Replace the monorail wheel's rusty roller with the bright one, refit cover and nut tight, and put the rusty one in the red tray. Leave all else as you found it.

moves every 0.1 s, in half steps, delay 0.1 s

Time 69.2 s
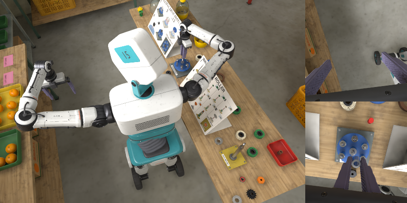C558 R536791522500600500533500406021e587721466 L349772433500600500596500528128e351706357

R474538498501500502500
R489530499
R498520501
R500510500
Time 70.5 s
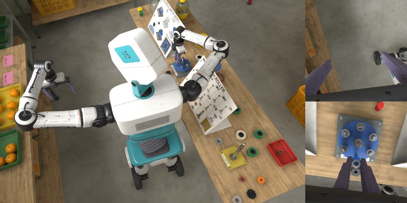C558 R529803522500600500533500406021e583725470 L349772433500600500596500528128e351706357

R500520500
R500520500
R500522500
R500522500
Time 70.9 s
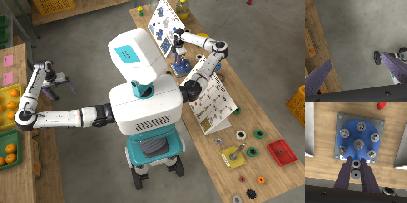C558 R528808522500600500533500406021e582726471 L349772433500600500596500528128e351706357

R500520500
R500518500
R500514500
R500508500
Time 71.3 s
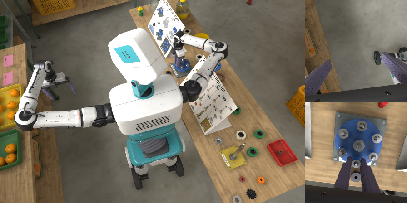C558 R528812522500600500534500406021e582728471 L349772433500600500596500528128e351706357

hold
hold
R500502500500500500512
hold
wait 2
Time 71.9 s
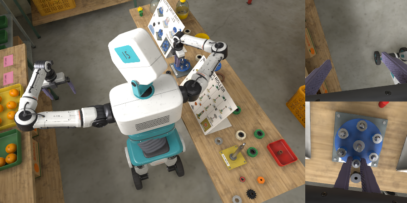C558 R528813522500600500533500406021e582729471 L349772433500600500596500528128e351706357

hold
hold
R500494500
R500486500
R500470500
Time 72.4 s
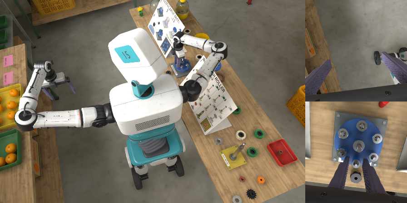C558 R528813522500600500534500406033e582729471 L349772433500600500596500528128e351706357

R500454500e499474498
R507444502e504474494
R520444504
R542452507500500500523
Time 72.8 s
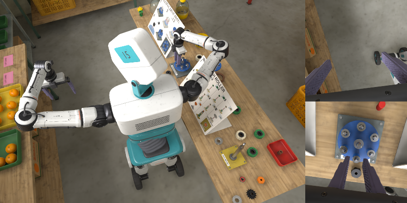C558 R529803522500600500534500406033e583724470 L349772433500600500596500528128e351706357

R565462510
R587476513
R603492516
R611504517
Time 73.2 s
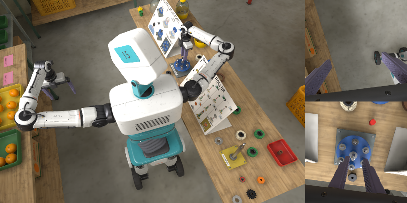C558 R543795524500600500534501406033e590723465 L349772433500600500596500528128e351706357

R613512516
R613520516
R611526515e517506482
R609532516
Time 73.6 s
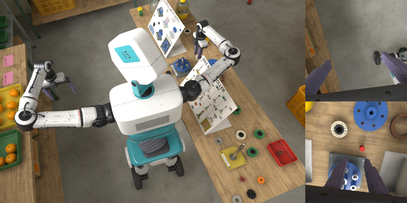C558 R568797528499600500534500406052e597727458 L349772433500600500596500528128e351706357

R604536515
R595546512
R578554511
R556550508
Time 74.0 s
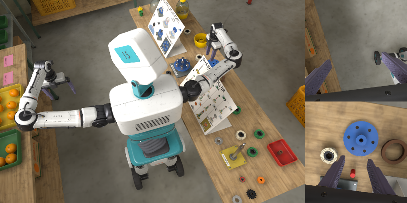C558 R591805530499600500534500406056e598729456 L349772433500600500596500528128e351706357

R534536505
R518522504
R507508502499500498500
hold
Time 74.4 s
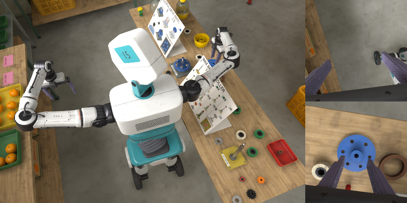C558 R600814532499600500534500406056e597732458 L349772433500600500596500528128e351706357

hold
hold
R500508500500500500496
R500518500
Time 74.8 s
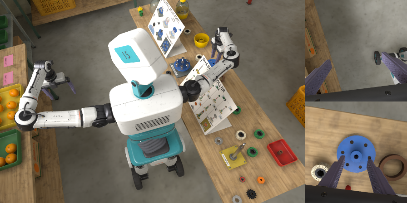C558 R600814532500600500534500406056e596732458 L349772433500600500596500528128e351706357

R502530499
R502538499
R501540502
R500536500
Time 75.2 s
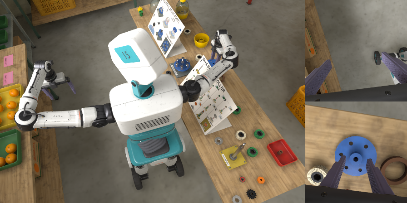C558 R600820532500600500534500406052e596734459 L349772433500600500596500528128e351706357

R500524500
R500514500
hold
R500502500
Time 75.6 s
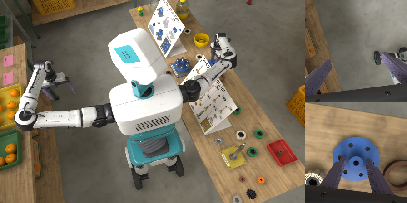C558 R600826532500600499534500406052e594736460 L349772433500600500596500528128e351706357

R500500500502500499473
hold
hold
hold
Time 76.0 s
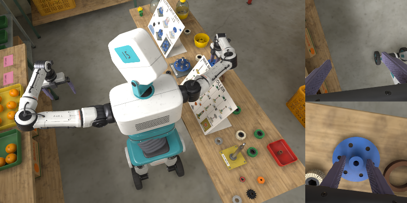C558 R600826532500600500534500406052e595736460 L349772433500600500596500528128e351706357

hold
hold
hold
hold
R500488500
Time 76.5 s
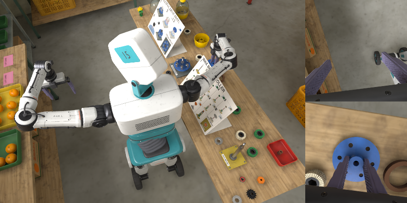C558 R600826532500600500534500406036e595736460 L349772433500600500596500528128e351706357

R500470500
R501442502
R498416501
R496404499e509470490
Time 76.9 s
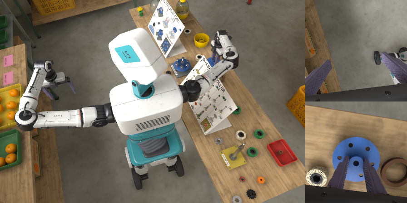C558 R600818532500600500534500406036e596734459 L349772433500600500596500528128e351706357

R494406500e506466492
R480414498500496500500
R467424496500492500500
R447440495500486500500
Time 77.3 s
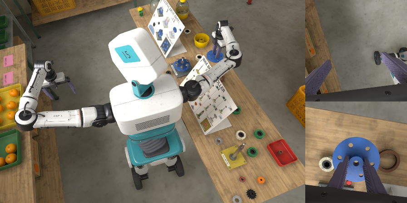C558 R597799531501600500536500407036e598728456 L349772433500600500596500528128e351706357

R430454492498482501500
R413472492498478501500
R399484490501474502500
R392494488501472502500
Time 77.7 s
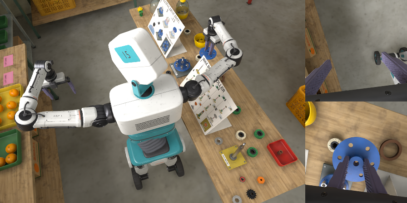C558 R583791530501600500547500412036e598725456 L349772433500600500596500528128e351706357

R388496488501470502500
R386496488500470500500e472484529
R390496489500470500500
R401502489500472500500
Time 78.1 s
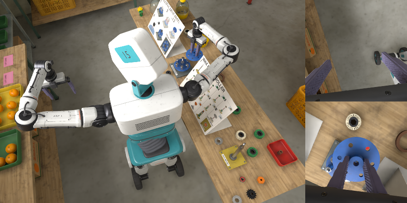C558 R556791528501600500568500426036e594723461 L349772433500600500596500528128e351706357

R416510489499476503500
R440510493499482503500
R465506495500488500500
R484500497500494500500
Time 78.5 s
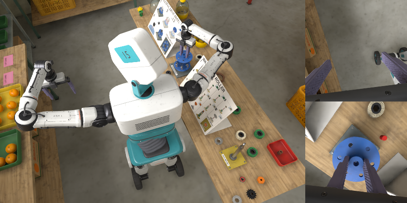C558 R540793526500600500579500439036e587723467 L349772433500600500596500528128e351706357

R496496499
hold
hold
R500498500
R500502500
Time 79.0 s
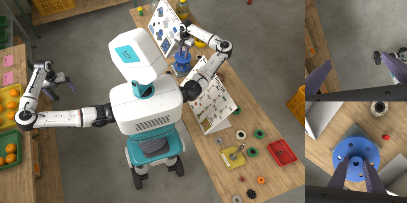C558 R539794526500600500580500440036e586723467 L349772433500600500596500528128e351706357

R499508498
R499512498500498500500
R501516497
R500518500
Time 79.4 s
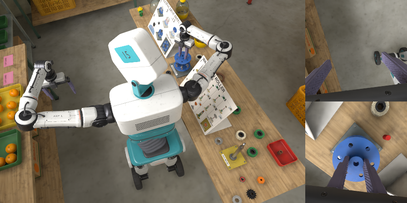C558 R538796526500600500580500440036e586724468 L349772433500600500596500528128e351706357

R500518500
R499518498
R499518498
R500516500
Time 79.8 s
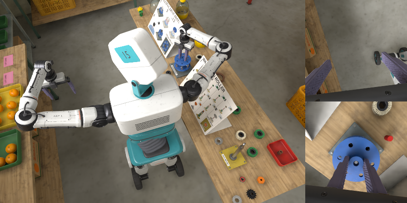C558 R539801525500600500580500441036e586725468 L349772433500600500596500528128e351706357

R500516500
R500516500
R500510500
R499504498
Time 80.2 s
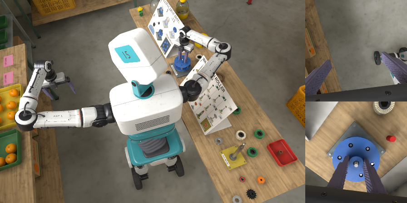C558 R539806526500600500580500441036e586727468 L349772433500600500596500528128e351706357

R499500498
hold
R499500498500500500500
hold
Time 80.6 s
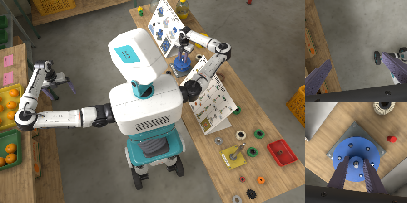C558 R539807526500600500580500441036e586727468 L349772433500600500596500528128e351706357

hold
R500504500500500500516
hold
hold
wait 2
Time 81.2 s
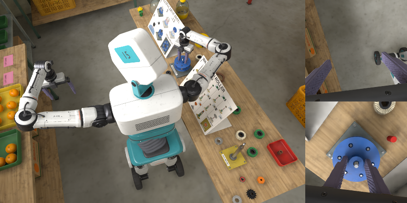C558 R539807526500600500580500441044e586727468 L349772433500600500596500528128e351706357

hold
R500498500
R500490500
R500480500
R497466497e499480498
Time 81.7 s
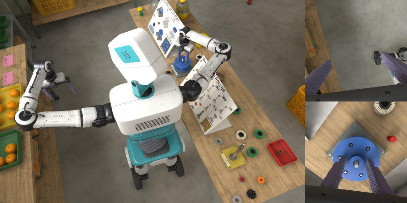C558 R539806526500600501580500441052e586727468 L349772433500600500596500528128e351706357

R490454495500498500506
R470454487500492500500
R447464476498486501500
R427482466500480500500
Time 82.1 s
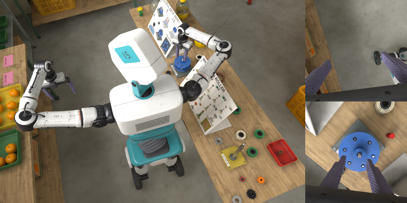C558 R535798524500600501582500443052e586723468 L349772433500600500596500528128e351706357

R415500461500474500500
R422522463500474500500
R437542471498474501500
R457562481498474501500
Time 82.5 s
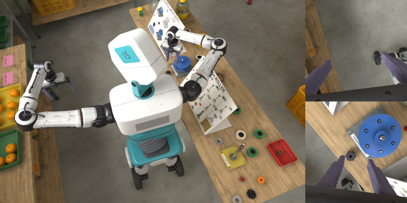C558 R517799515500600501592500460058e579722472 L349772433500600500596500528128e351706357

R475574489500476500500
R489564493501482502500e492520507
R497542499501488502500e497510503
R500520500
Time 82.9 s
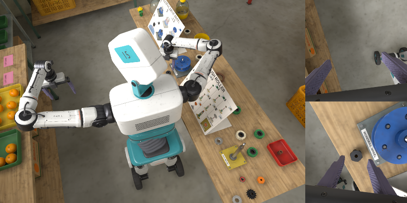C558 R512811513500600500597500475058e575727476 L349772433500600500596500528128e351706357

hold
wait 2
R500500500
R500502500500500500496
R500508500
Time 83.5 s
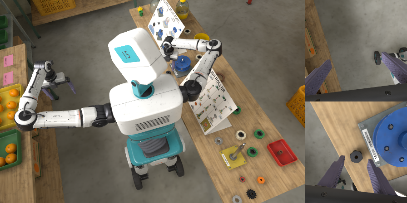C558 R512814513500600501597500477058e575728476 L349772433500600500596500528128e351706357

R500518500
R500532500
R502542499
R502542499
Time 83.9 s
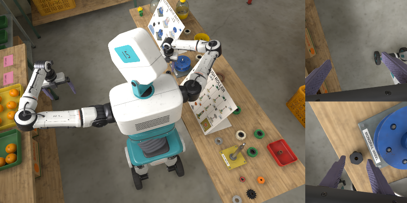C558 R512818513500600500597500477054e574730476 L349772433500600500596500528128e351706357

R500538500
R500528500
R500518500
hold
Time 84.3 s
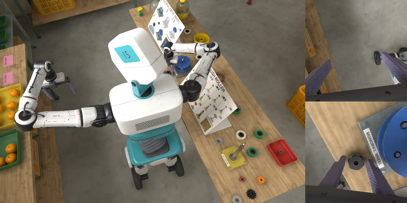C558 R512826513500600500597500477054e573733477 L349772433500600500596500528128e351706357

hold
R500500500500500500473
hold
hold
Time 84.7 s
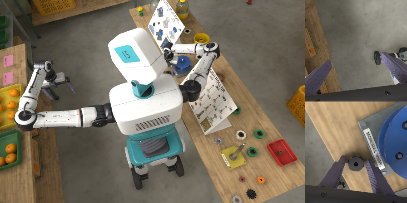C558 R512827513500600500597500477054e573734477 L349772433500600500596500528128e351706357

hold
hold
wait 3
R500490500
R500478500500498500500
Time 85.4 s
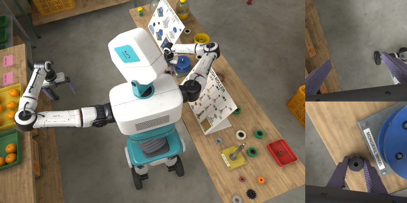C558 R512827513500600500597500477038e573734477 L349772433500600500596500528128e351706357

R500454500500496500500
R500430500500492500500
R503410501500486500500
R505400502500480500500e511456490
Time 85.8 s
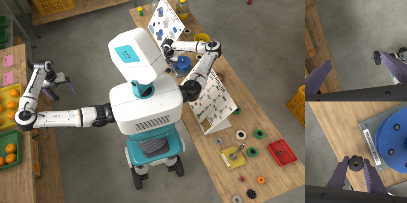C558 R512818513500600501598501480038e575730476 L349772433500600500596500528128e351706357

R517408507497476499500
R533422516497474499500
R556444527500470500500
R576466535500468500500
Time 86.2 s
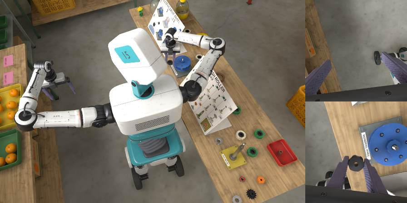C558 R515799514500600500600500495038e578722473 L349772433500600500596500528128e351706357

R586488540499470498500
R586502540499472498500
R563510529502480499500
R536510517502488499500
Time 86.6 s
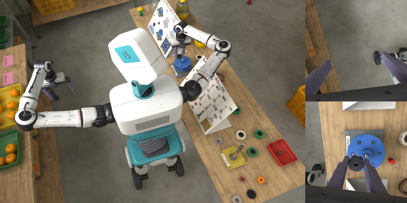C558 R534793523499600499598501521038e585723468 L349772433500600500596500528128e351706357

R515506507
hold
hold
hold
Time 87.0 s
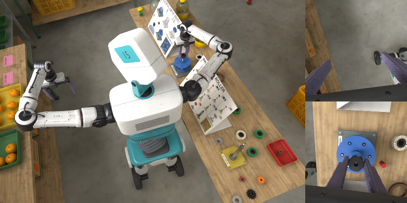C558 R539795526500600500596500526038e587724467 L349772433500600500596500528128e351706357

R498502501
R498506501
R500514500
R500520500e500500500
R500522500e497500503
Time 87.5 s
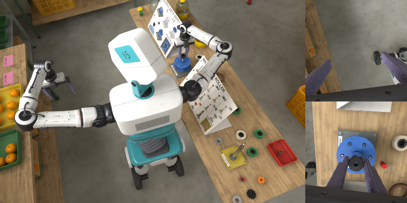C558 R539796526500600500596500526038e587725467 L349772433500600500596500528128e351706357

R498520501
R499518498
R500510500
hold
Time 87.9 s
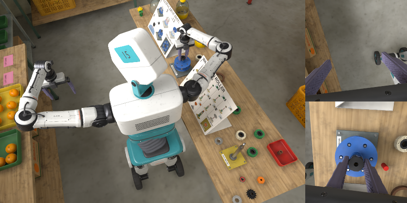C558 R539801526500600500596500526038e586725468 L349772433500600500596500528128e351706357

hold
hold
R500506500500546500500
R500506500500594500500
R498506501500610500500
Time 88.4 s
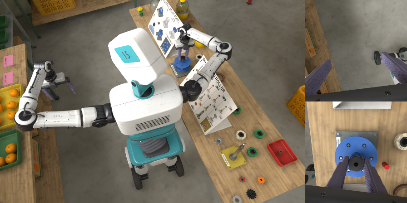C558 R539801526500600500598500522038e586726468 L349772433500600500596500528128e351706357

R498506501500612500500e498494501
R498506501500612500500
R498506501500612500500
R498506501500612500500
